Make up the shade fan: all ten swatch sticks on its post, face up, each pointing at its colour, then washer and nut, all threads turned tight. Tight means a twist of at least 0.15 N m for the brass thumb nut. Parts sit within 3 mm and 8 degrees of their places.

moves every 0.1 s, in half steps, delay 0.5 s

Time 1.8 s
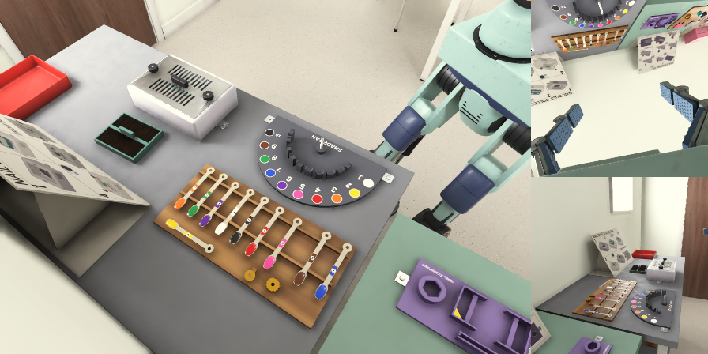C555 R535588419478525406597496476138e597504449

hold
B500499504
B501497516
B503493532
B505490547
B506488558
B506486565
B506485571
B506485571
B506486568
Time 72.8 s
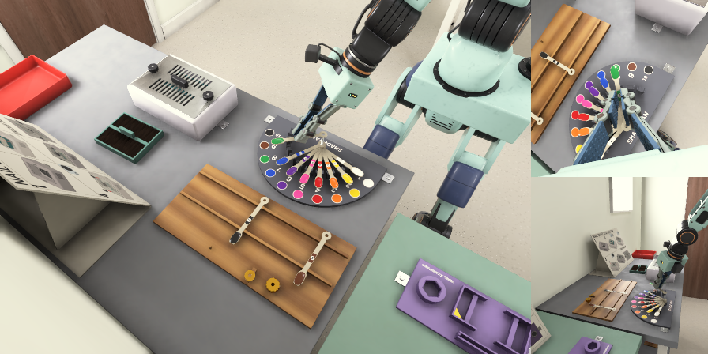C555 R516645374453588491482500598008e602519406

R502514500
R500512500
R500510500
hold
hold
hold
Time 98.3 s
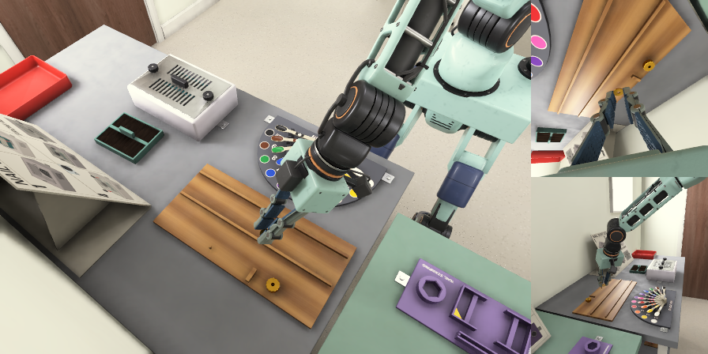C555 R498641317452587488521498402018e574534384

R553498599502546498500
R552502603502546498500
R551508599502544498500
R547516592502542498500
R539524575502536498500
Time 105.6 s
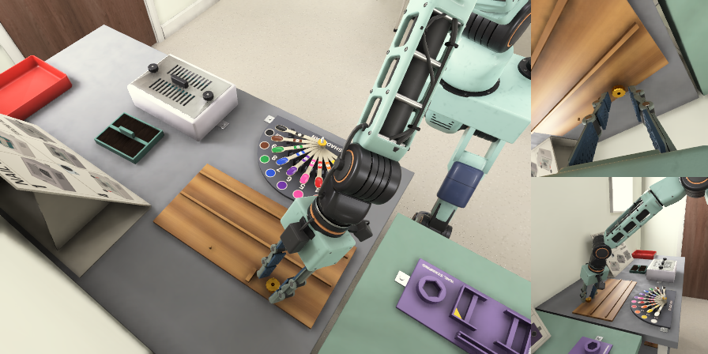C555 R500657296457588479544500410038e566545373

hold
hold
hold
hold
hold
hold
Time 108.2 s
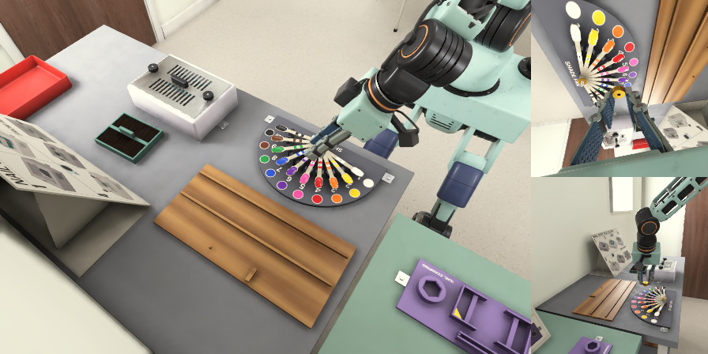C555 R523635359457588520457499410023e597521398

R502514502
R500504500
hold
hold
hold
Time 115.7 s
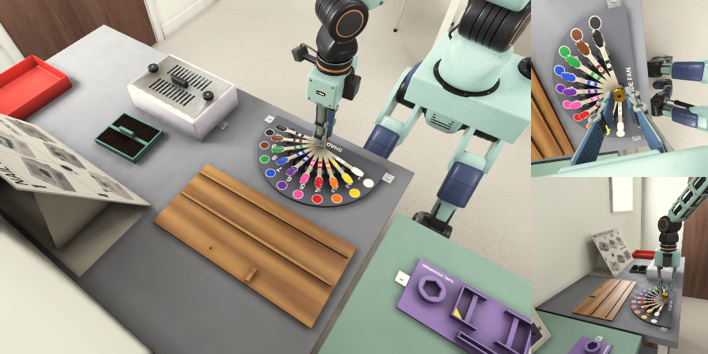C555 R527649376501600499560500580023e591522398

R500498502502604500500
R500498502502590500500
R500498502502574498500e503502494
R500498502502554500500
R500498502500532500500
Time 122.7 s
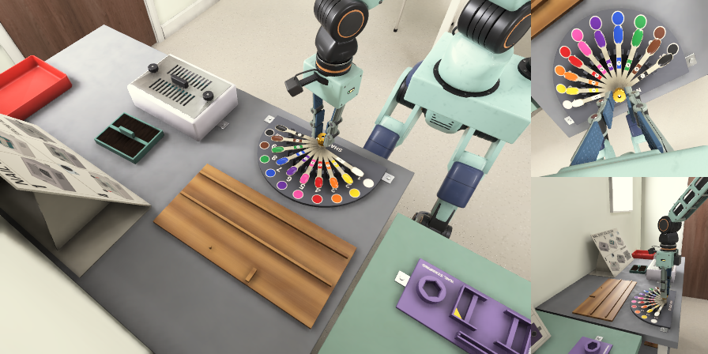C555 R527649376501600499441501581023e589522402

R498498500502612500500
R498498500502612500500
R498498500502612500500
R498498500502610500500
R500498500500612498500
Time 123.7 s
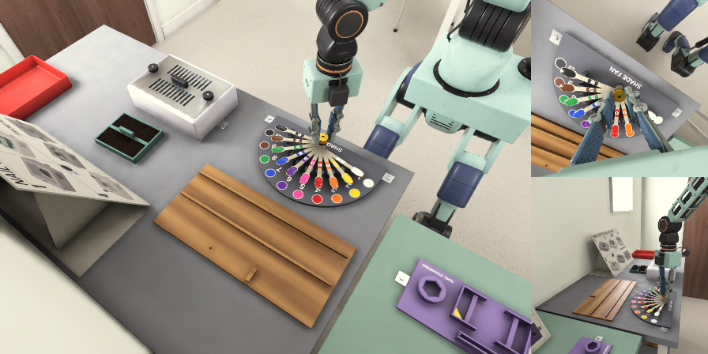C555 R527649376501600499599499512023e592523396

R500498500500536500500
R500498500500528500500
hold
hold
hold
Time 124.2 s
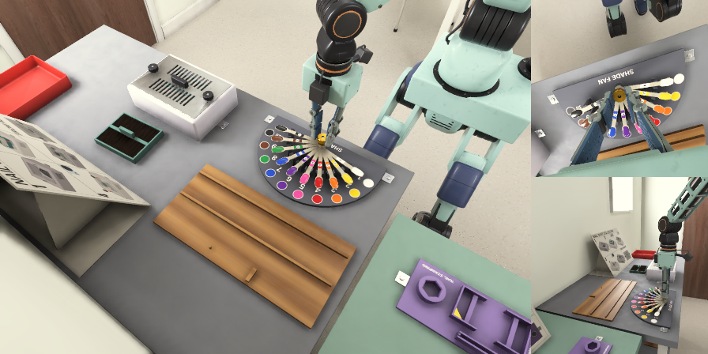C555 R527649376501600499577499436023e593523392

hold
hold
R500496500
hold
hold
R500496500500500500511
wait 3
R500500500500486500500
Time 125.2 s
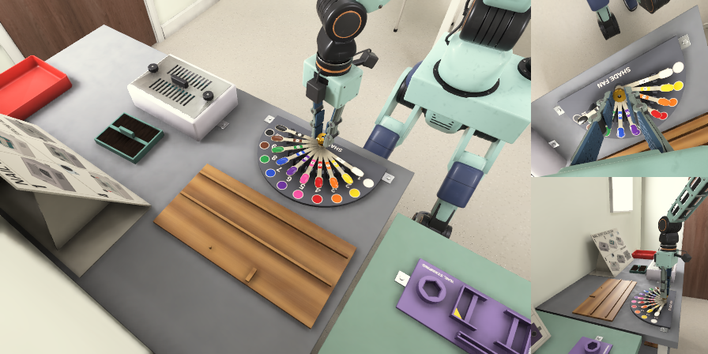C555 R527649376501600499566499425023e594524391

R500500500500460500500
R500500500500432500500
R500500502500408500500
R500500500500394500500
R500500500498390500500
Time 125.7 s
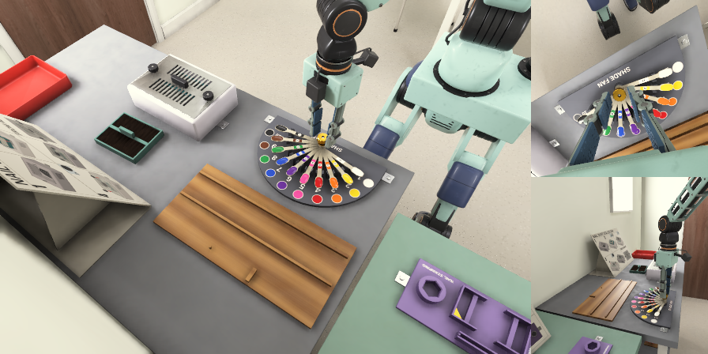C555 R527648376501600499566499425034e594523391

R500500500498390500500
R500500502500388500500
R500500500500388500500
R500500500498388500500
R500500500498388500500
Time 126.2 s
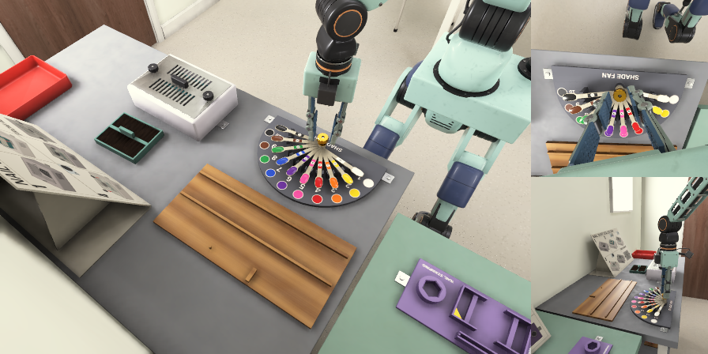C555 R527648376501600499599499483034e593523394

R500500500498388500500
R500500500500390502500
R500500500500390502500
R500500500500390500500
R500500500500388498500
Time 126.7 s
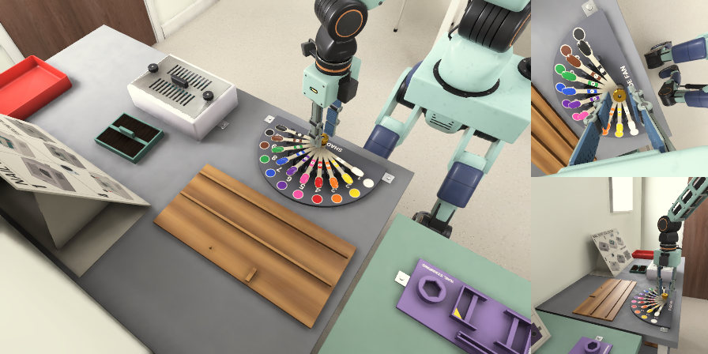C555 R527648376501600499565500576034e591522398

R500500500498388500500
R500500500498390500500
R500500500500390500500
R500502500500390500500
R500500500500388500500
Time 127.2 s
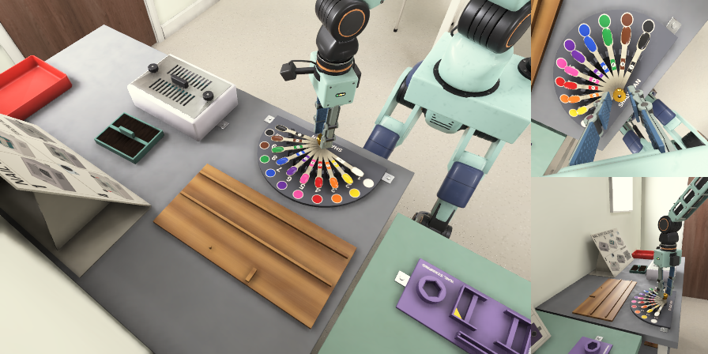C555 R527648376501600499467501595034e590522401

R500500500498390500500
R500500500498388500500
R500500502500388500500
R500500500500388502500
R500500500498390502500
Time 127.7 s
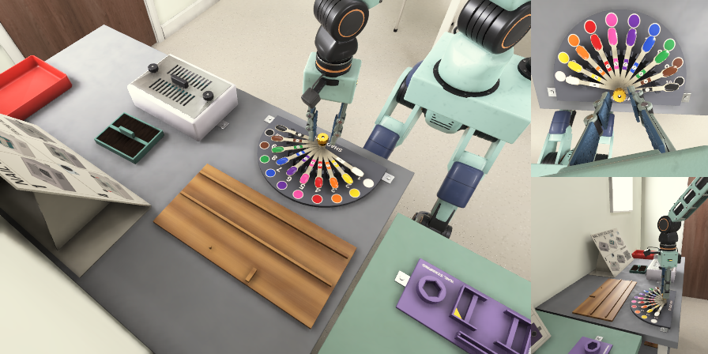C555 R527648376501600500402501520034e588522403

R500500500498400500500
R500500500500416500500
R500500500500444500500
R500500500500474500500
hold
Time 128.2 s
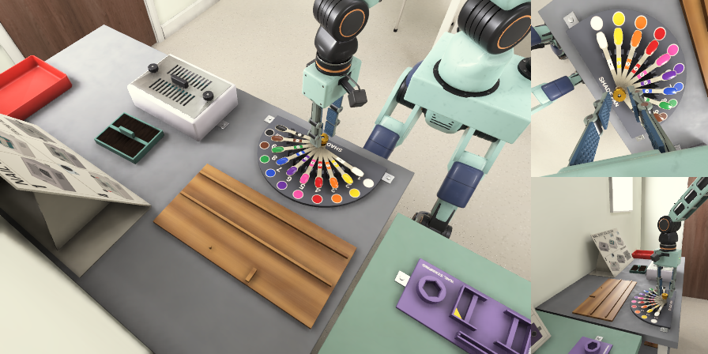C555 R527648376501600500434500425034e588522406

hold
hold
hold
hold
R500502500
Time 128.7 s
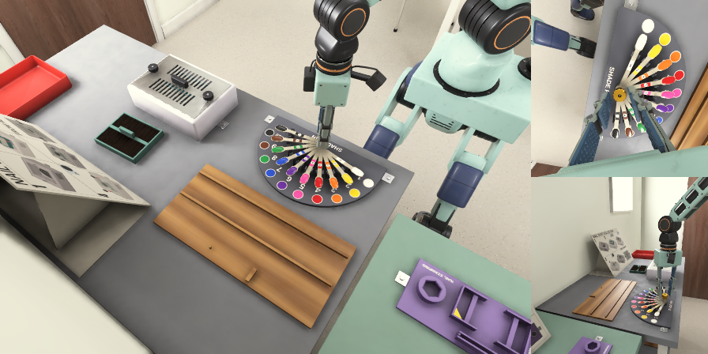C555 R527648376501600499492499400034e587522408

hold
hold
hold
R500500500500500500466
hold
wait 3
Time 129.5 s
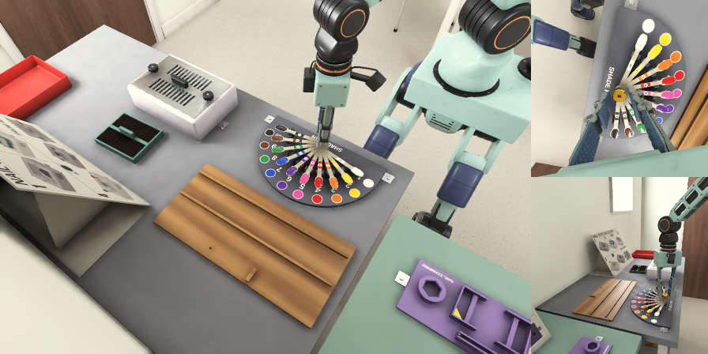C555 R527649376501600499492499400034e587522408

hold
R500500500500514500500
R500500500500540500500
R500500500500568500500
R500500500500592500500
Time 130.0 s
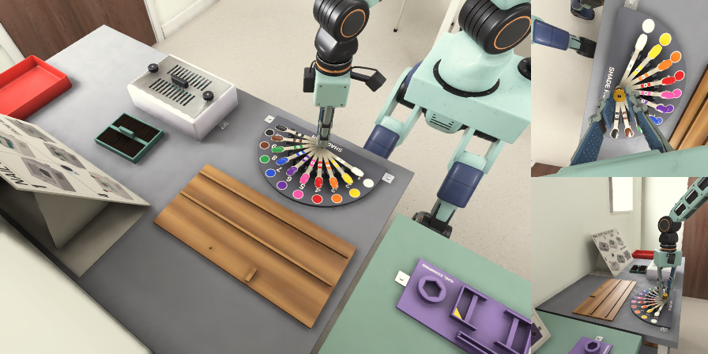C555 R527649376501600499492499400023e587522408

R500500500502606500500
R500500500502612498500
R500500500500612498500
R500500500500610498500
R500500500502610498500
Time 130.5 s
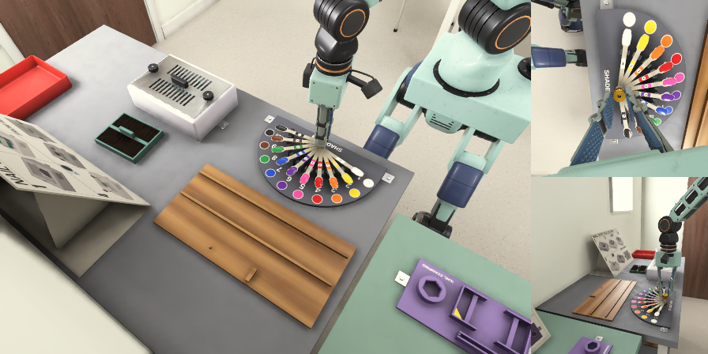C555 R527649376501600499456499410023e587522407

R500500500502610498500
R500500500500610498500
R498500500500612500500
R498500500500610500500
R498500500500610500500
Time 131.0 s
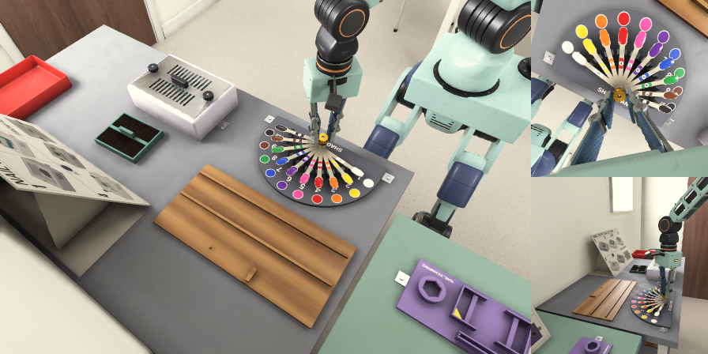C555 R527649376501600499400500492023e588522404

R498500500500610500500
R498500500502612498500
R498500500502612498500
R498500500500610500500
R498498500502610500500
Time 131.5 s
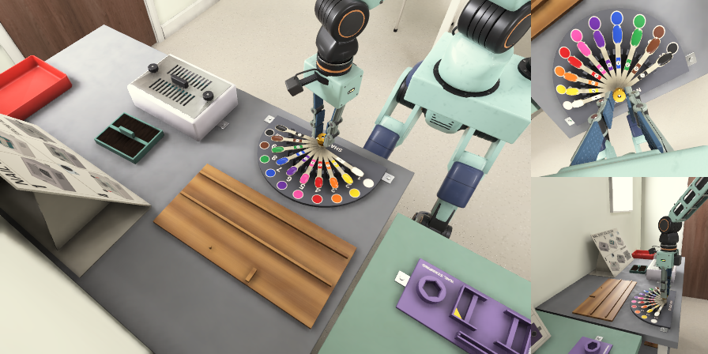C555 R527649376501600499442501582023e589522402

R498498502502612500500
R498498502502610500500
R498498502502610500500
R498498502502610500500
R500498502502612500500
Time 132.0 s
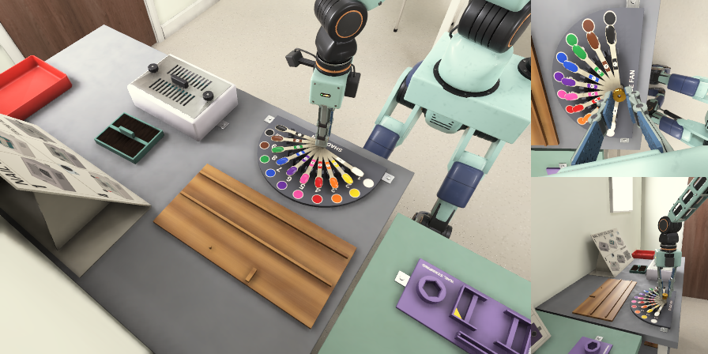C555 R527649376501600499541500591023e590522399

R500498502502612498500
R500498502502612498500
R500498502502600498500
R500498502502584498500
R500498502502556500500
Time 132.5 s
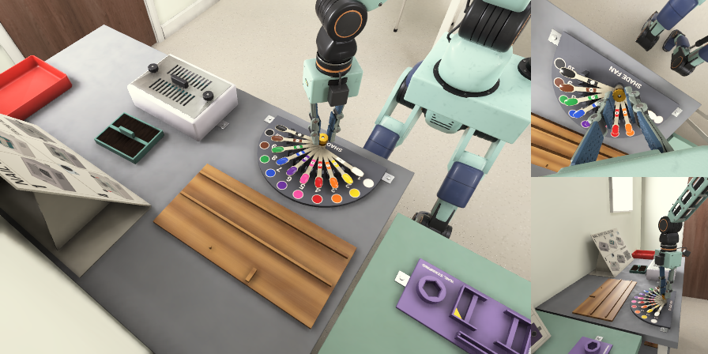C555 R527649376501600498599499511023e592523395

R500498502502526500500
hold
hold
R500498500500500500511
hold
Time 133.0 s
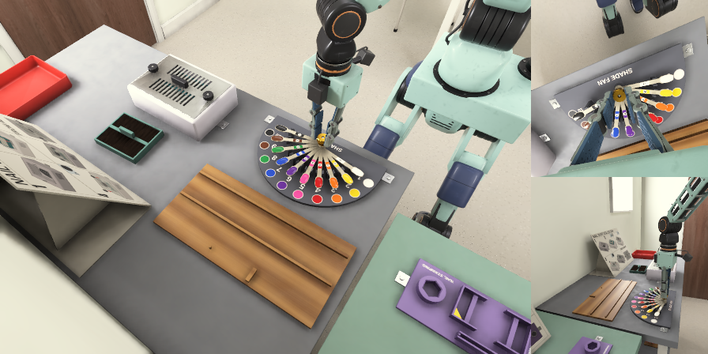C555 R527649376501600499571499429023e593524391

hold
hold
R502500500502494500500
R502500500500472500500
R500502500500446500500
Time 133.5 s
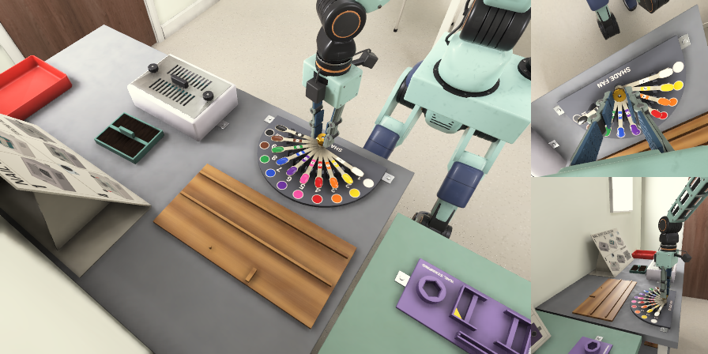C555 R527649376501600499566498425029e594524391

R500502502500418500500
R500500500500398500500
R500498500498392500500
R498500500498388500500
R500500500498388500500
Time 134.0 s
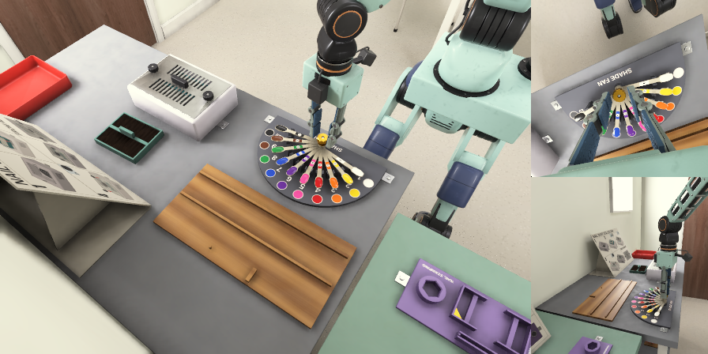C555 R527649376501600499576499435034e594523391

R500500500500390502500
R500500500500390502500
R500500500500388500500
R500500500498388500500
R500500500498390500500
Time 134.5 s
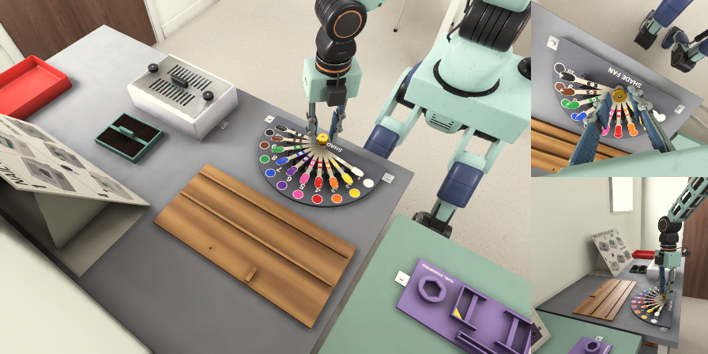C555 R527649376501600499597499525034e592523395

R500500500500390500500
R500500500500390500500
R500500500500388500500
R500500500498390500500
R500500500498390500500
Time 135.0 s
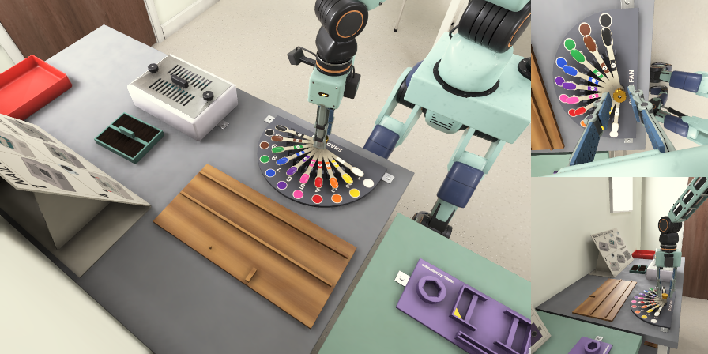C555 R527649376501600499528501596034e591522399

R500500500500390500500
R500500500500388502500
R500500500500388500500
R500500502500390500500
R500500500498390500500
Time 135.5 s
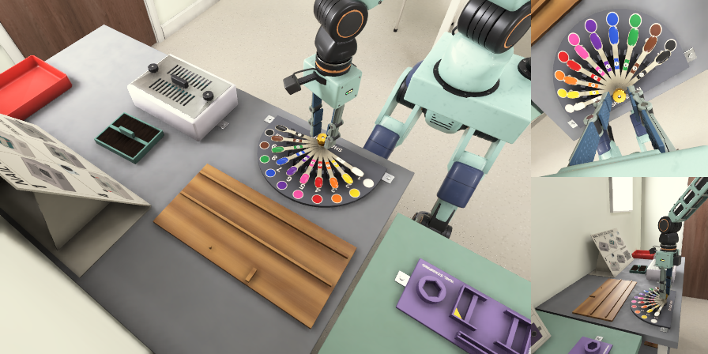C555 R527649376501600499432502573034e589522402

R500500500498388500500
R500500500500390500500
R500500500500390502500
R500500500498392502500
R500500500498408500500
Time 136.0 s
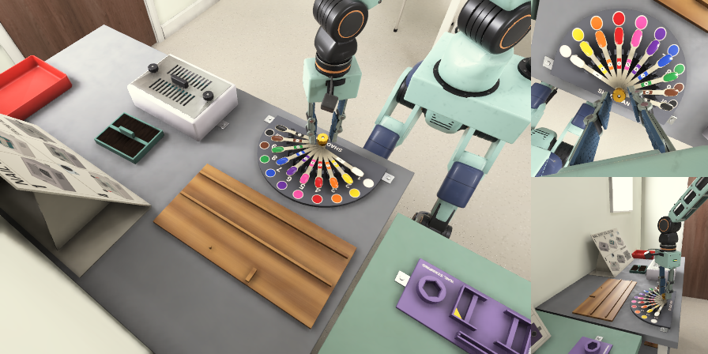C555 R527649376501600499403501478034e588522404

R500502500500430500500
R500500500500462500500
R500500500500486500500
hold
R500500500
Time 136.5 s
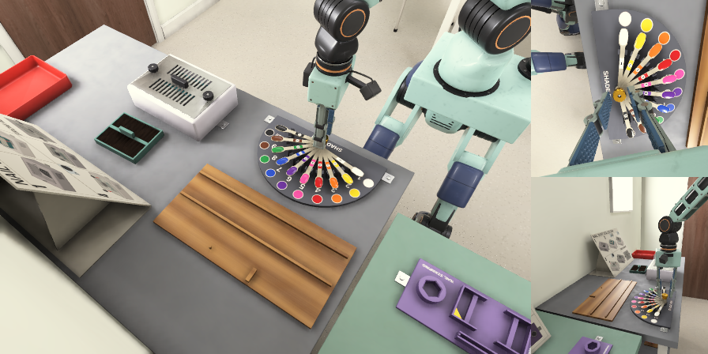C555 R527649376501600499467499406034e587522407

R500500500500502500466
hold
R500500500
hold
hold
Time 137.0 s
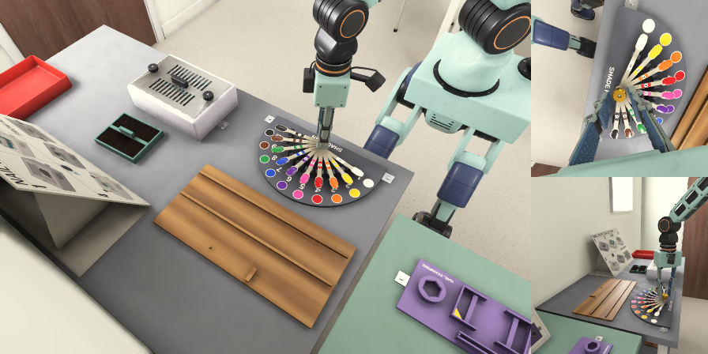C555 R527649376501600499492499400034e586522408

hold
R500500500500504500500
R500500500500526500500
R500500500500554500500
R500500500500584500500
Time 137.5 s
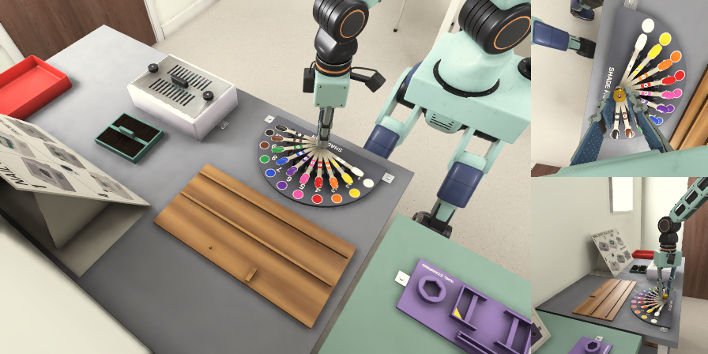C555 R527649376501600499491499400023e586522408

R500500500502602500500
R500500500502608500500
R500498500502610498500
R500498500500610498500
R500498500500612498500
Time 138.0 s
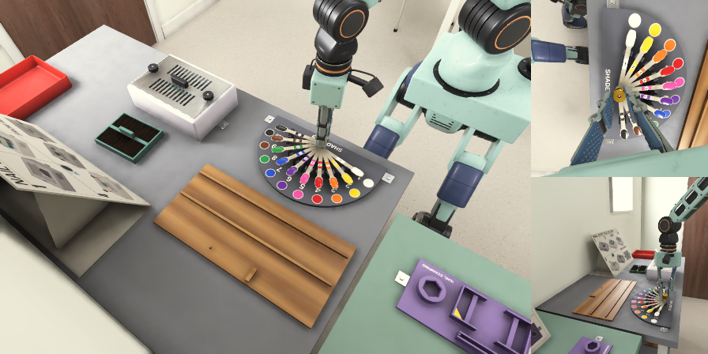C555 R527649376501600499463499407023e587522407

R500498500502612498500
R500498500502610498500
R498498500500612498500
R498498500500614500500
R498498500500612500500
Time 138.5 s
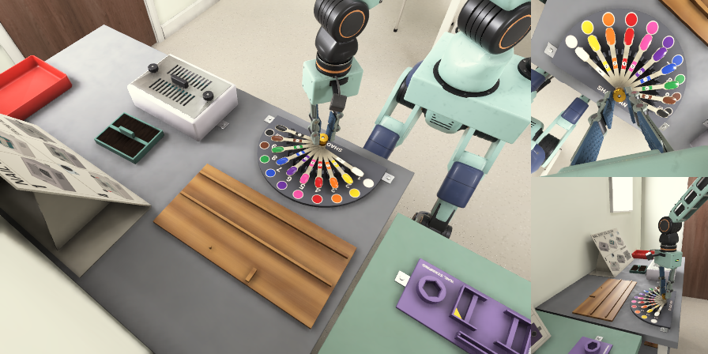C555 R527649376501600499404500472023e588522405

R498498500500610500500
R498498500502610500500
R498498500502612498500
R498498500502612500500
R498498500502610500500
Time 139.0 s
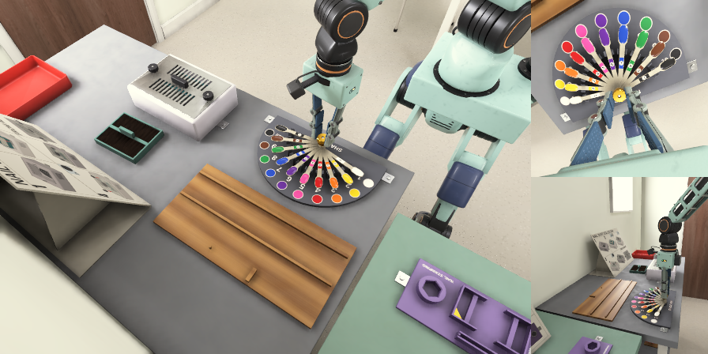C555 R527649376501600499435501576023e589522402

R498498500502612500500
R498498502502610500500
R498498502502612500500
R498498502502612500500
R498498502502610498500
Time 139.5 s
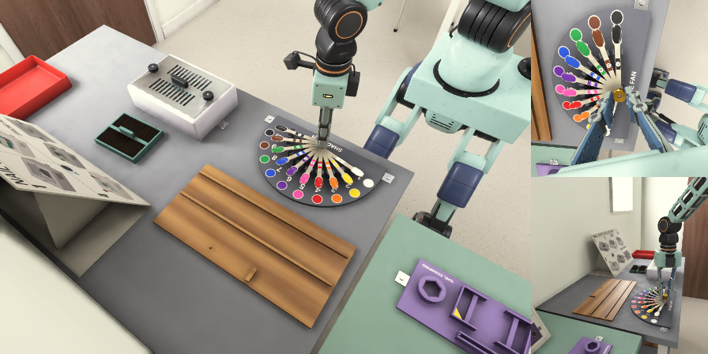C555 R527649376501600499532501595023e590522399

R500498502502610498500
R500498502502610498500
R500498502502608500500
R500498502502592500500
R500498502502572498500
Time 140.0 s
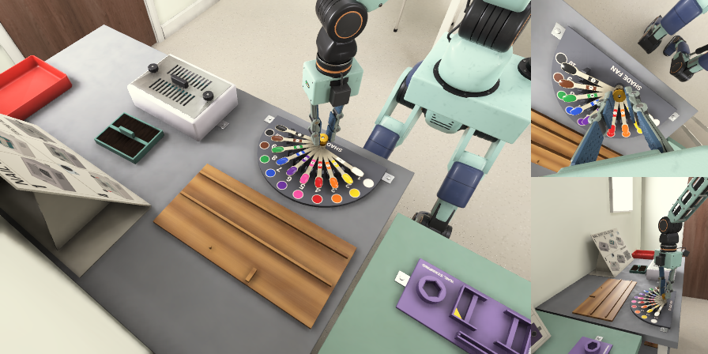C555 R527649376501600498598500520023e592523396

R500498500502540498500
R500498500502514500500
R500498500500502500500
hold
hold
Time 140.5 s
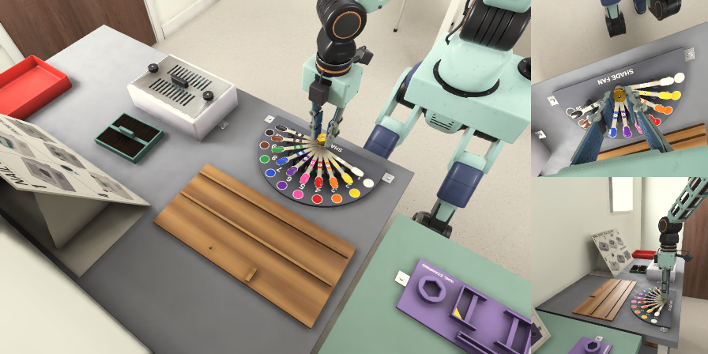C555 R527649376501600499574499433023e593524391

hold
hold
hold
R500496500
hold
hold
R500496500500500500511
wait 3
R502500500500486500500
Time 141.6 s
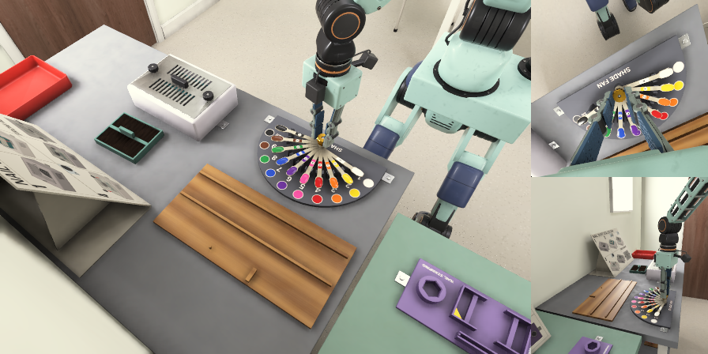C555 R527649376501600499565499424023e594524390

R502500500500460500500
R500500502500430500500
R500502500500406500500
R500500500498394500500
R500500500498390500500
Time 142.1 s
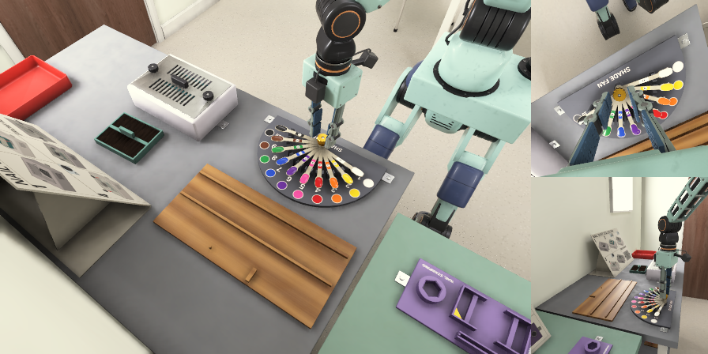C555 R527649376501600499565499424034e594524390

R500500502498390502500
R500500500498388502500
R500500500500388500500
R500500500500388500500
R500500500498388500500
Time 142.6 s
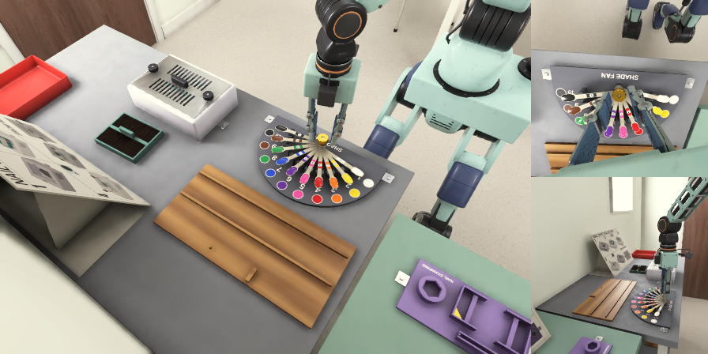C555 R527649376501600499598499483034e592523394

R500500500498390500500
R500500500500388500500
R500500500500388500500
R500500500498388500500
R498500500498388500500
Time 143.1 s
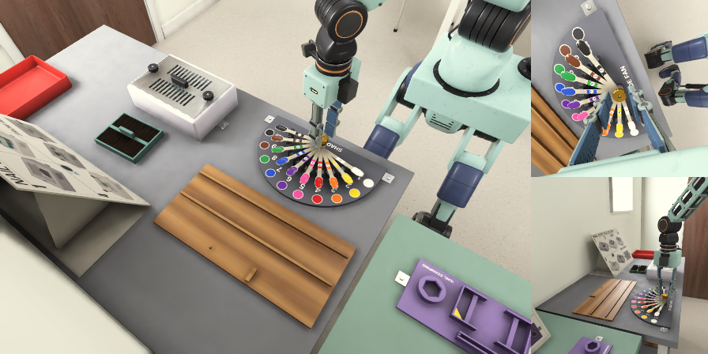C555 R527649376501600499573500569034e591523398

R500500500498390500500
R500500500500390502500
R500500500500390502500
R500500500498390500500
R500500502498388500500
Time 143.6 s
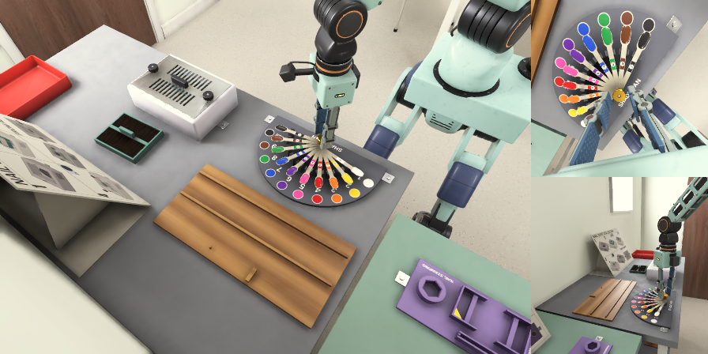C555 R527649376502600499467501594034e589522401

R500500500500388500500
R500500500500388500500
R500500500500390500500
R500500500498390500500
R500500500498388500500
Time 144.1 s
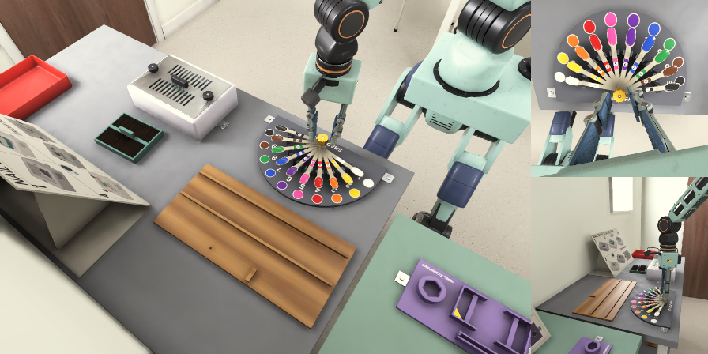C555 R527649376501600499402501521034e588522403

R500500500498398500500
R500500500500418502500
R500500500500444502500
R500500500500474500500
hold
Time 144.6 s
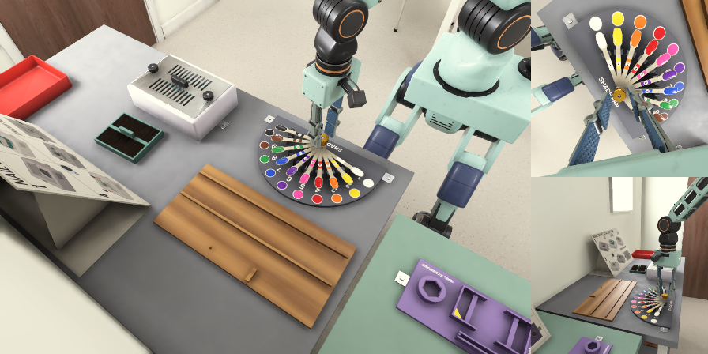C555 R527649376501600499433500426034e587522406

hold
hold
hold
R500502500
hold
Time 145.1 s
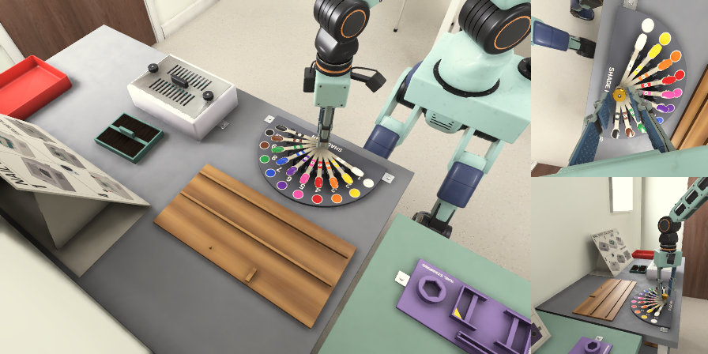C555 R527649376501600499491500400034e586522408

hold
hold
R500500500500500500466
hold
hold
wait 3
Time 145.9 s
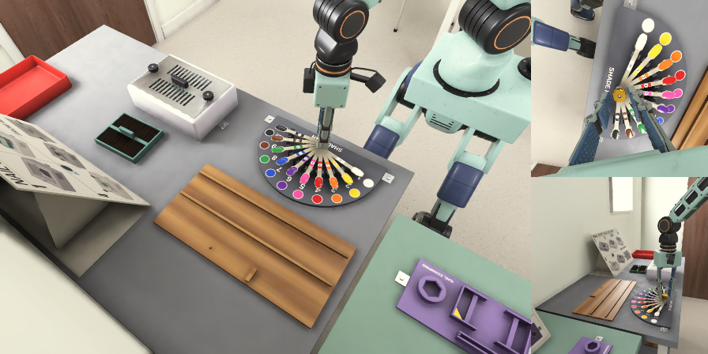C555 R527649376501600499490500400034e586522408

R500500500500514500500
R500500500500540500500
R500500500500570500500
R500500500500594500500
R500500500502606500500
